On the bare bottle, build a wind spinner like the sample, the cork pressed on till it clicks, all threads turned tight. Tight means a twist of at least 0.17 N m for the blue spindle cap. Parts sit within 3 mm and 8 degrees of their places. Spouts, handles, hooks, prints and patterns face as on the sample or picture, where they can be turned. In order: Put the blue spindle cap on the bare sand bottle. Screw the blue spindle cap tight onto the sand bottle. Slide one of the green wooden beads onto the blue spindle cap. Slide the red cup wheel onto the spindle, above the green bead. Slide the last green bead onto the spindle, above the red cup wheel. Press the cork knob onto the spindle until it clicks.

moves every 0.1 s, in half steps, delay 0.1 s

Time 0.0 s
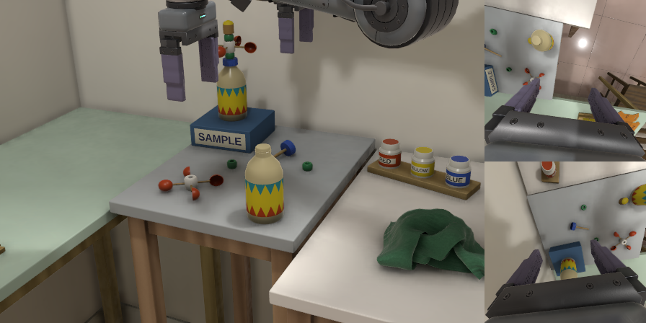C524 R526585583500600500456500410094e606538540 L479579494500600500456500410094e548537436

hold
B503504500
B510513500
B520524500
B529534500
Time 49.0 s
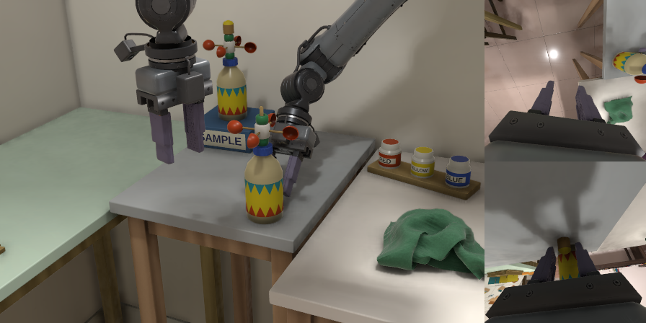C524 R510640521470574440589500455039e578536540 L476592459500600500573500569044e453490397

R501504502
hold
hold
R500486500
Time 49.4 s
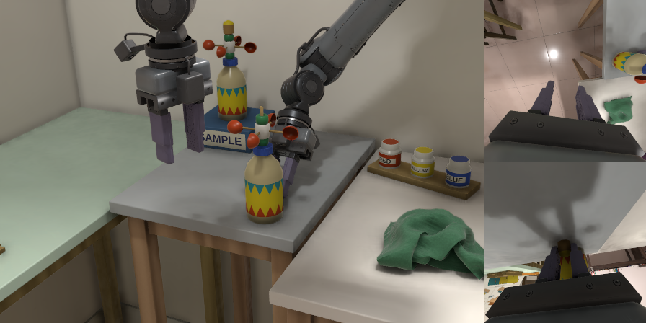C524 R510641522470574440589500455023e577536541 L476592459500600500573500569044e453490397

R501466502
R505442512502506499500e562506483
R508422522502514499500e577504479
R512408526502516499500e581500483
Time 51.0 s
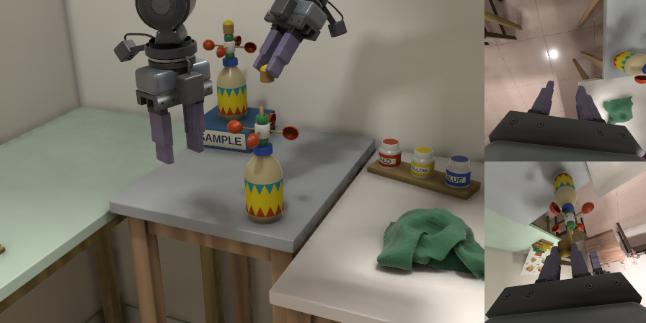C524 R507580514447575460560500420023e618530536 L476592459500600500573500569044e453490397

R490528467500508500500
R495516488501504502500
hold
hold
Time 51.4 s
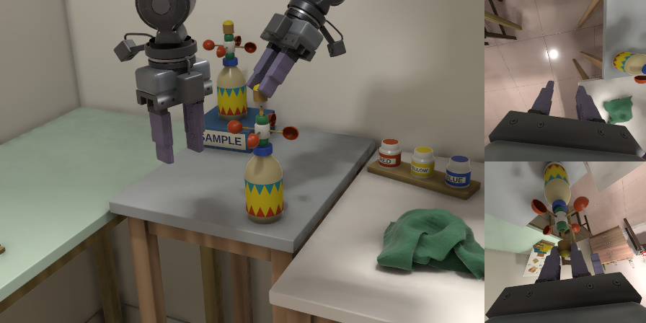C524 R505585507444574463555500417023e619532525 L476592459500600500573500569044e453490397

hold
hold
R501510502
R501518502
R500522500
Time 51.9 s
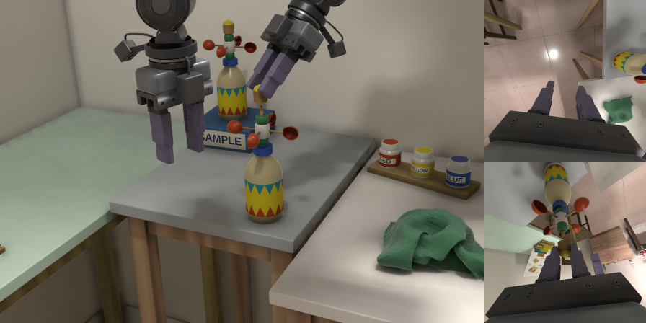C524 R505586507444574463555500417023e619532525 L476592459500600500573500569044e453490397

R500524500
R503526500500500497500
R504526502502500496500
R505528503503500495500
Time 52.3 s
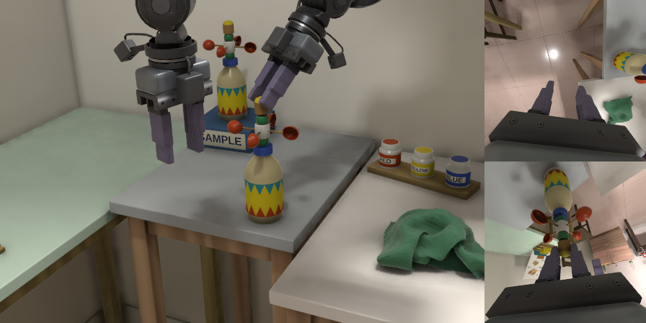C524 R505591507444575463555500417023e619532525 L476592459500600500573500569044e453490397

R508536503505500493500
R508534503e496506490
hold
R508528503
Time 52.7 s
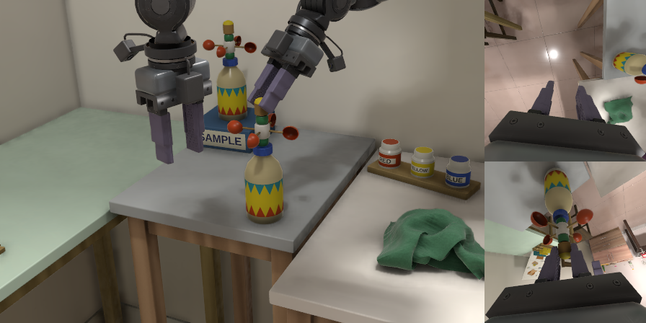C524 R505592507445574463556500417023e619532524 L476592459500600500573500569044e453490397

R508528503
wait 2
R505518503503502495500
R501508502500502497500
R501498502
R500490500500500500500
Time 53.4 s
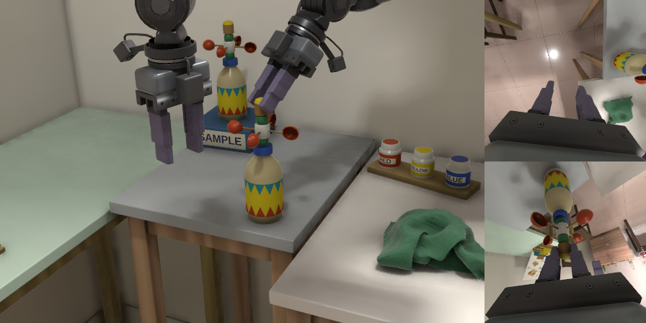C524 R505592507444574463555500417023e619533524 L476592459500600500573500569044e453490397

hold
R497490500
hold
R498496501
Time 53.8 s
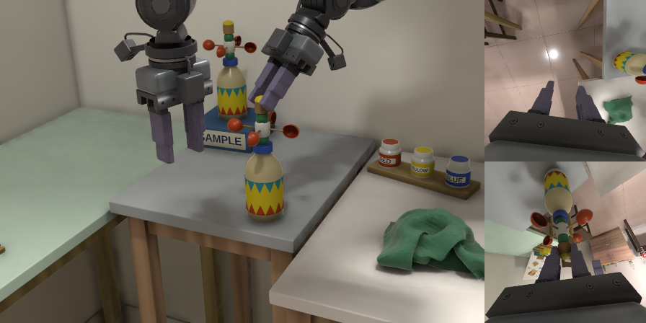C524 R505591507445575463555500417023e619533524 L476592459500600500573500569044e453490397

hold
hold
hold
R500504500
R500508500500500500523
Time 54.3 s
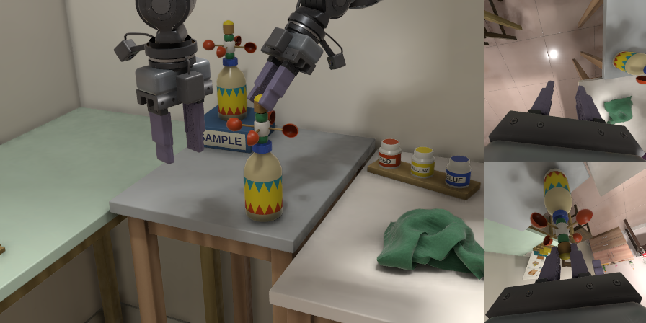C524 R505591507445575463555500417023e619533524 L476592459500600500573500569044e453490397

R500506500
hold
hold
hold
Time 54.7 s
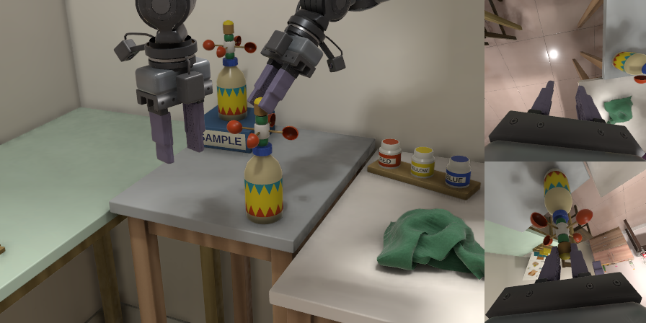C524 R505592507445575463555500417023e618533524 L476592459500600500573500569044e453490397

hold
hold
hold
R501500502
R505492503
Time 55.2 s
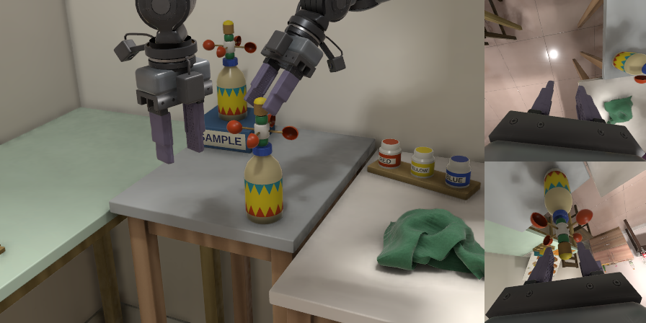C524 R505592507445575463555500417046e619533524 L476592459500600500573500569044e453490397

R511484506
R519470513
R530458519
R537454524
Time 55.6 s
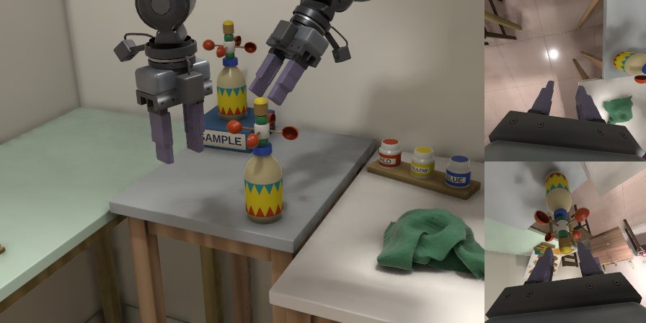C524 R508587510445575463555500417046e621531526 L476592459500600500573500569044e453490397

R535458522
R524470516498500501500
R516482510
R508492503
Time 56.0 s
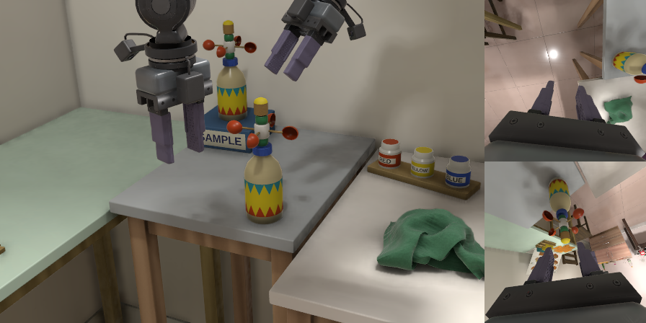C524 R515579514444574463555500417046e628527530 L476592459500600500573500569044e453490397

hold
hold
hold
hold
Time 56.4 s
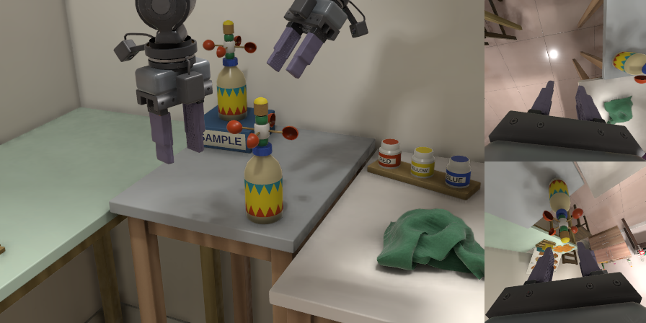C524 R515579514444574463555500417046e629526531 L476592459500600500573500569044e453490397

hold
hold
hold
hold
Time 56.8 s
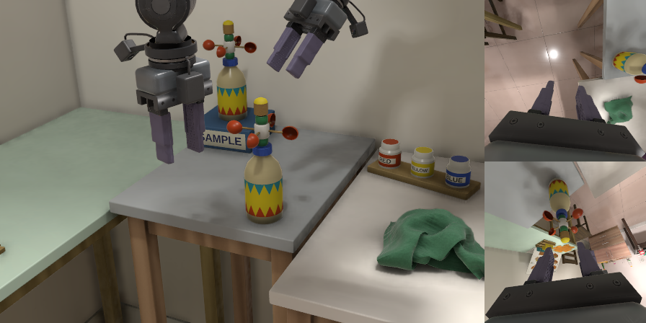C524 R515579514444574463555500417046e629526531 L476592459500600500573500569044e453490397

done
